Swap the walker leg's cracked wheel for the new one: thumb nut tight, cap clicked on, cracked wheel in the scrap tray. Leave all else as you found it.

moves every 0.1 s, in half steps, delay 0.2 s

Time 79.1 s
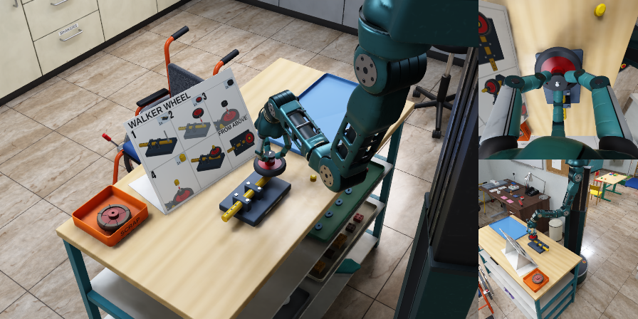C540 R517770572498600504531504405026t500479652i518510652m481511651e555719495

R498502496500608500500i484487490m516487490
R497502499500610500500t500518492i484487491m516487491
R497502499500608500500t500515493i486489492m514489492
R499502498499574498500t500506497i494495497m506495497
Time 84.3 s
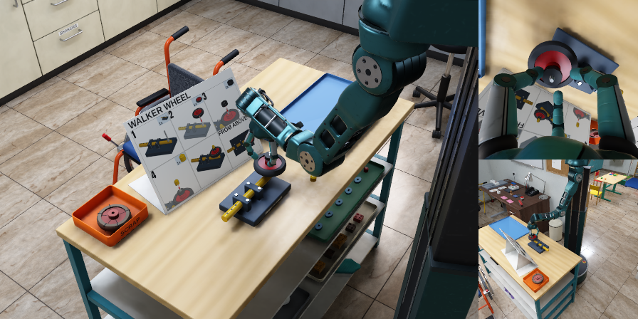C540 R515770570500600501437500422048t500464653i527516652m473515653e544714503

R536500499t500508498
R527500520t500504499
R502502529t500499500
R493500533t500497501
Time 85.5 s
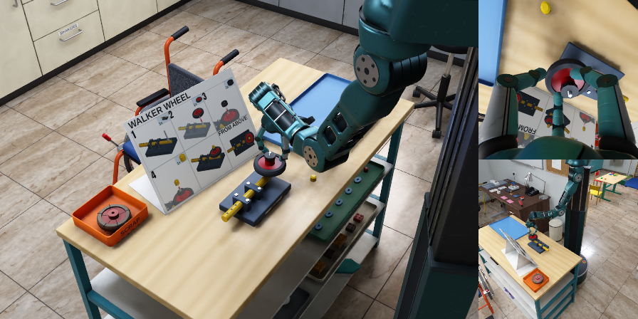C540 R522770577500600500437500423046t500469653i527516652m473516652e546713508

hold
hold
R496500505
R486500512
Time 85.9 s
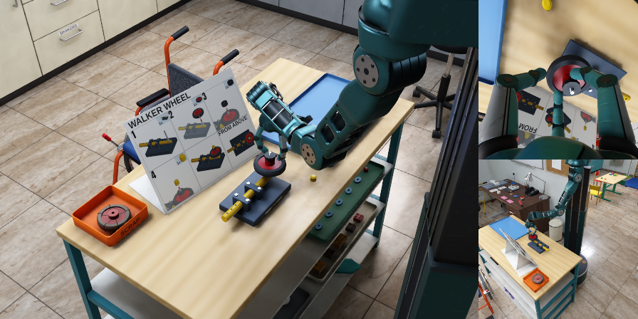C540 R521770578500600500437500422045t500469653i527516652m474515653e545712508

R479500502
R480500484
R476500477
R467500481i498499500
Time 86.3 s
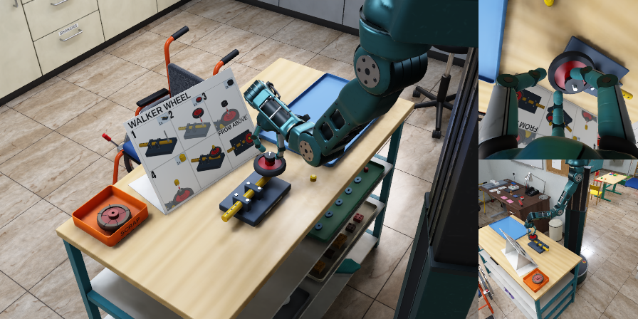C540 R520770579500600500437500422046t500469653i528516653m474515653e544711510

R462500493i496498500
R462500505i495497499
R472500495
R486500469i495497498
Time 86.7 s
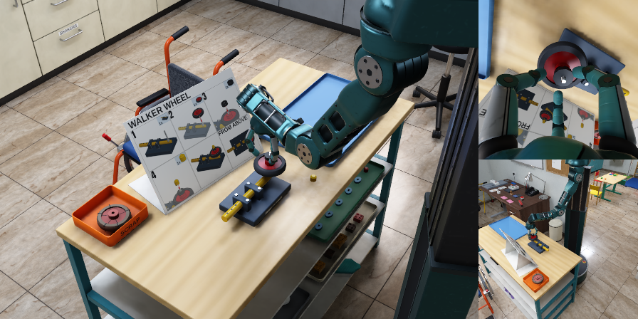C540 R514770575500600500437500422048t500469653i531518654m474515653e541711509

R506500465i498499499
R524500482i501500500
R533500489
R534502479t500503499
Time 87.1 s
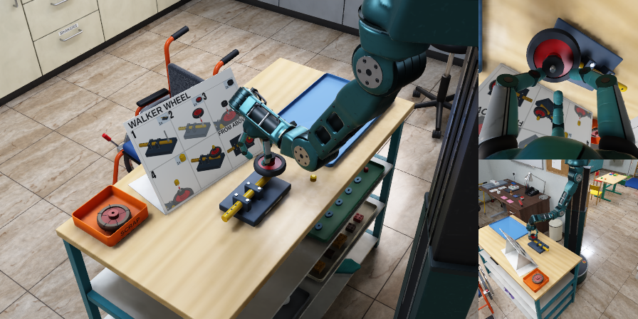C540 R510770572500600500437500422044t500469653i526515652m474515653e541712506

R527502470
R516502462t500506498
R521500475t500507498
R536500499t500508498
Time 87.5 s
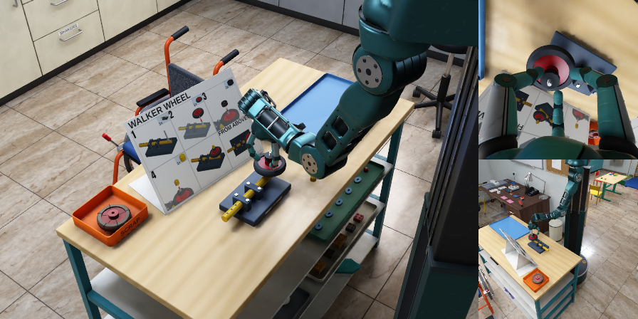C540 R516770568500600501437500422048t500464654i526515652m474515653e545715502

R527502520t500503499
R502502529t500499500
R491500534t500497501
R500500541
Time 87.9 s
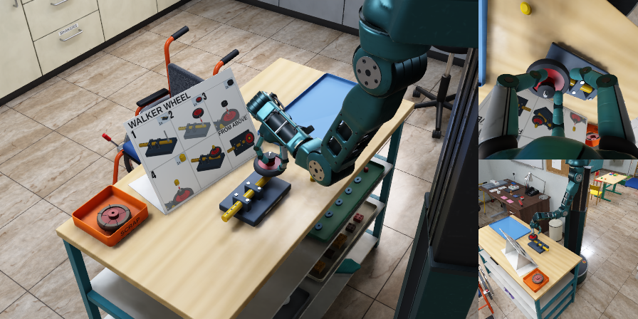C540 R521770566500600500437500422043t500471652i526515652m474515653e549716500

R513500536
R525500530m504498498
R510500527m505497498
R481498528m506496498
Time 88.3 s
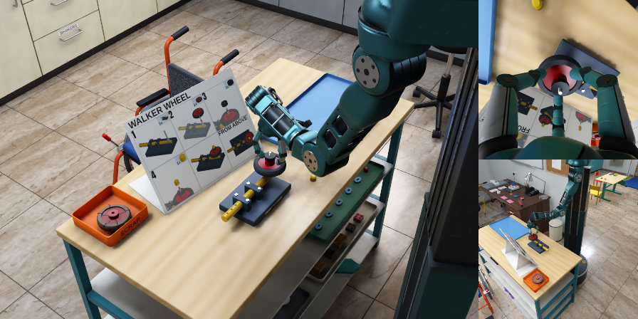C540 R521770574500600500437500422048t500469653i526515652m469518654e546714505

R468498513
R474500489m501500500
R474502478m499501500
R466502480
